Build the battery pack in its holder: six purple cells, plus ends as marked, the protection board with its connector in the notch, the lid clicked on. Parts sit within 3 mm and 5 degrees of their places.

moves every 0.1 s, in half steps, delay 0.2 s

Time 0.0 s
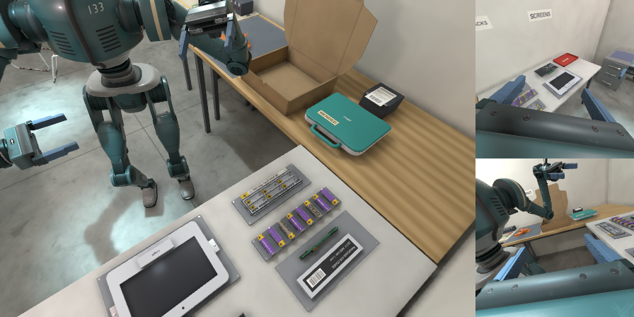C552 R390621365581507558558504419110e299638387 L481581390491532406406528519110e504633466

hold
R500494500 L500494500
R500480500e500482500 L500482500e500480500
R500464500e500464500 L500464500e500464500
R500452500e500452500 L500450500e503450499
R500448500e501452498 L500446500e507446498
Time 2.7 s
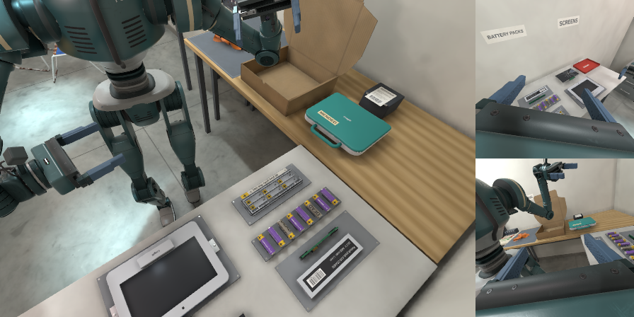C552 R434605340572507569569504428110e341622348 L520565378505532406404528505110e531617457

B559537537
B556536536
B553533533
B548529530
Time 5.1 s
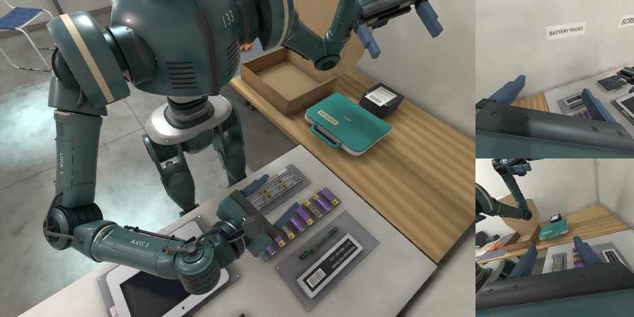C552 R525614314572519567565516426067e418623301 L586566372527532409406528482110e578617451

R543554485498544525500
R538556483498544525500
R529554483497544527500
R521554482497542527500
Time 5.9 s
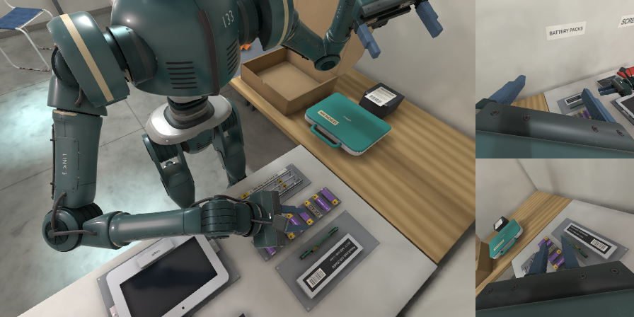C552 R539636309586548519507526404027e419622300 L586566372527532409406528482110e578617451

R486552485497544527500
R481550487497544527500
R474548489497544527500
R468544495498544525500e521522526
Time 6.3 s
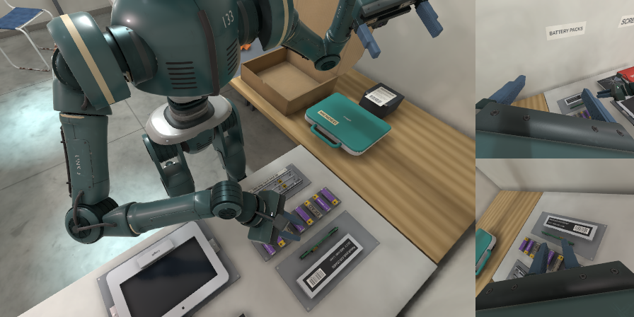C552 R538648305576565490469522407027e424629306 L586566372527532409406528482110e578617451

R464538500498542525500e520482479
R459538503498540525500e525440435
R453536501496540524500e532434433
R450532504496540524500e536458464
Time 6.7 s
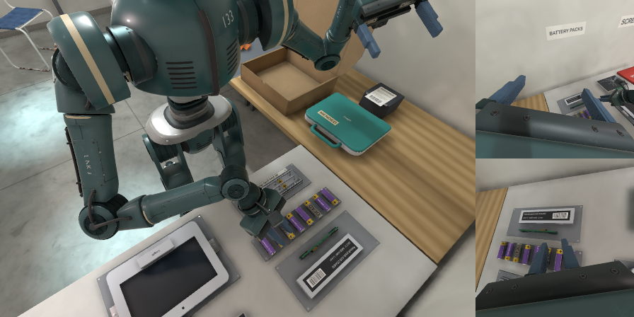C552 R532656305559575471443515419027e428632309 L586565372527532409406528482110e578617451

R461522508498532518500e530482487
R474514508500520513500e520494498
R486508504500510506500e510500501
Re504500499
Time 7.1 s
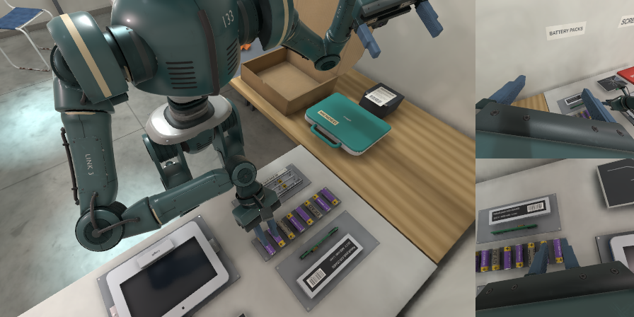C552 R523662305537582456422502438027e435622300 L586565372527532409406528482110e578617451

hold
hold
R506526502502500501500e506496500
R511552504e514492496
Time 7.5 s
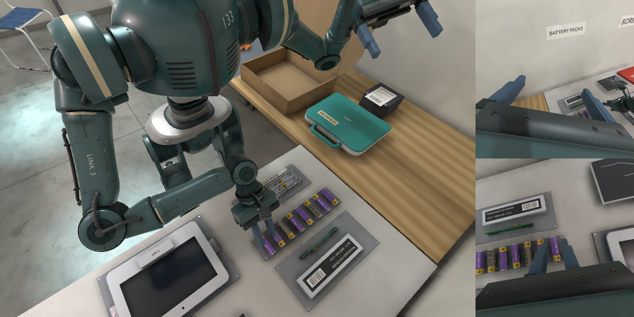C552 R521663306533583455419500441027e436622300 L586566372527532409406528482110e579617451

R510564501e517488493
R508558501e517488493
R504544499e512492496
R503528499e509494499
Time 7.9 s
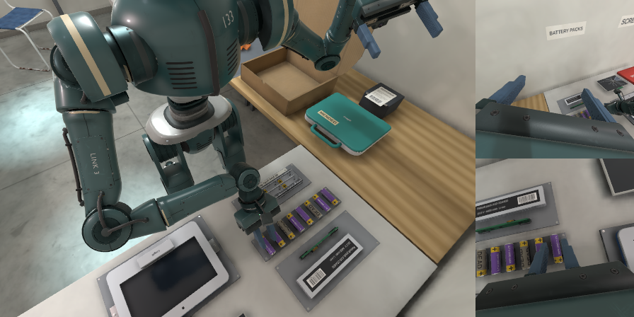C552 R523673306532583455419500441027e438621299 L586566372527532409406528482110e578617451

R501514498e504496499
R500506500e503498499
hold
hold
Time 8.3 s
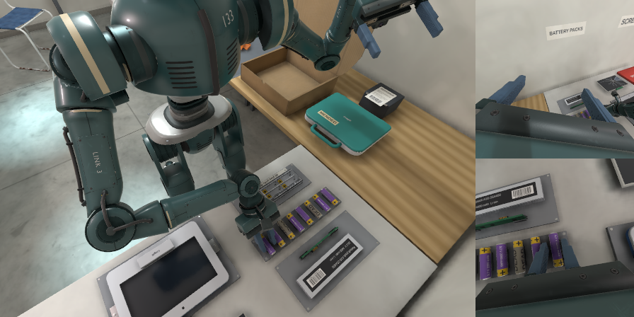C552 R523679306532583455419500442027e440619299 L586566372527532409406528482110e578617451

R500500500
R500500500500502500473
hold
R500500500500500500500
hold
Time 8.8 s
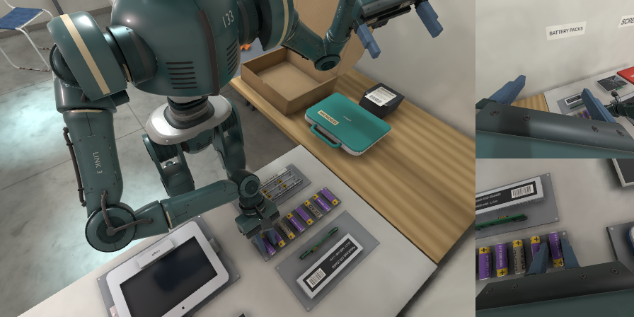C552 R523679306532583455419500442027e440619299 L586566372527532409406528482110e578617451

hold
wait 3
R500492500500496500500
R501482503500492500500
R500472506500482500500
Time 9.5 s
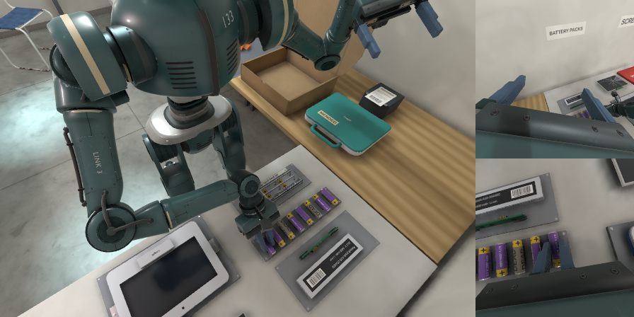C552 R523679306532583455419500442017e440619299 L586566372527532409406528482110e578617451

R501468511500470500500
R500474519500460500500
R498484529502452501500
R498492535500446500500
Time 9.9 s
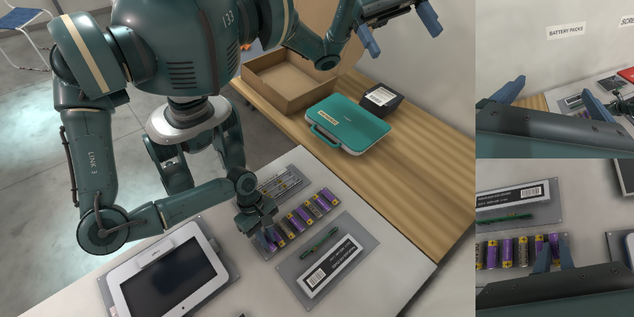C552 R524674307538583460427500432017e438616296 L586566372527532409406528482110e578617451

R497496539499442502500e477468479
R497496539499442502500e484466480
R494498540500442500500e486464480
R494500542502444501500
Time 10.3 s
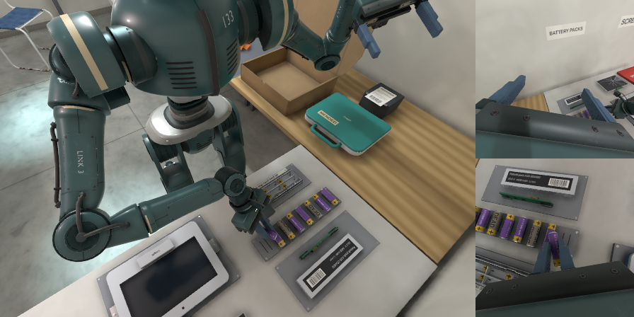C552 R523672313548583474452500412017e433611292 L586566372527532409406528482110e578617451

R494498542502444501500
R496498543500444500500
R495500545500444500500
R493502551499442502500e531456485
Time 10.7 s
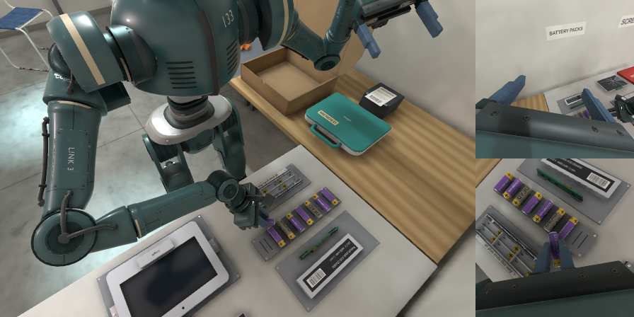C552 R522671323555584499497500400017e431604288 L586565372527532409406528482110e578617451

R492502552499442502500e541452487
R492506552500448500500e542462494
R494510549500458500500
R495510534500472500500
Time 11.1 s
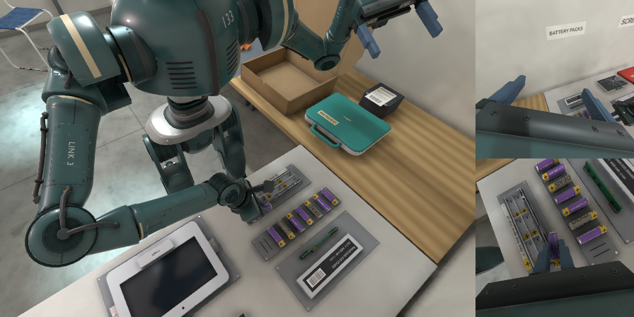C552 R521671334551584520537500407017e436595285 L586566372527532409406528482110e578617451

R498510518500486500500
R498506506500494500500
R499502502
hold
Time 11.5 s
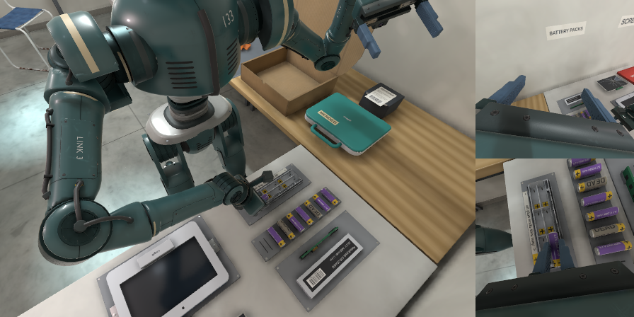C552 R520673341546583531557500418017e442592285 L586566372527532409406528482110e578617451

hold
R501506504
R502512507
R502514507
R501514504
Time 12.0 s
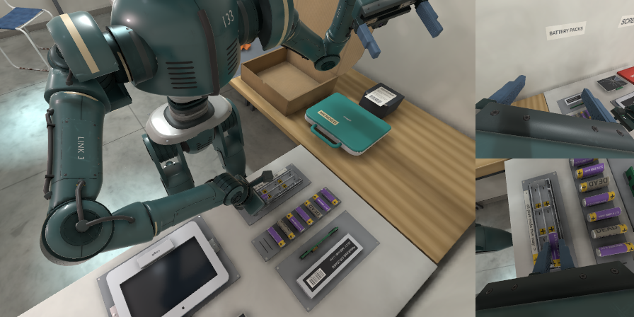C552 R520674342545583532557500418017e442593286 L586566372527532409406528482110e578617451

R499510502
R500506500
hold
R500502500500500500510
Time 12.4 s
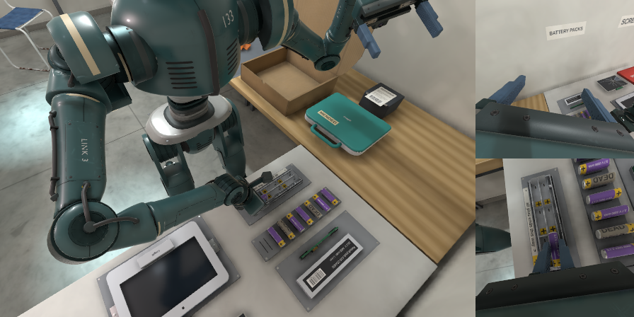C552 R520676343545583532557500418017e443595286 L586566372527532409406528482110e578617451

R500500500500500500506
hold
hold
hold
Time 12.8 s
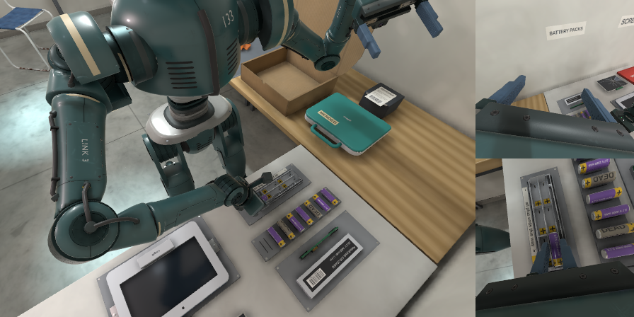C552 R520677343545583532557500418023e443595286 L586566372527532409406528482110e578617451

hold
R500492500500502500500
R503482499500506500500
R508470496500516500500
R513464492500526500504
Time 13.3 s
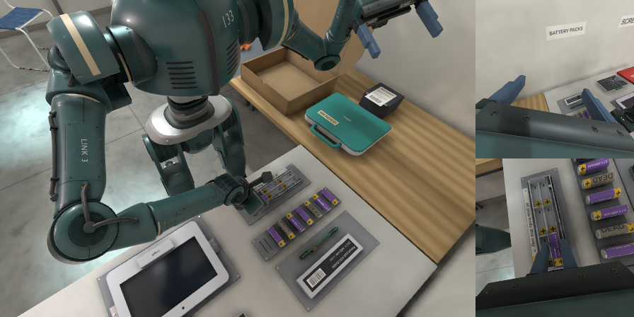C552 R520676343546583531556500417023e443595286 L586566372527532409406528482110e578617451

R525470483500538500500e490518503
R533482478501546498500e501528511
R538492477501550498500e505540517
R538496477501552498500
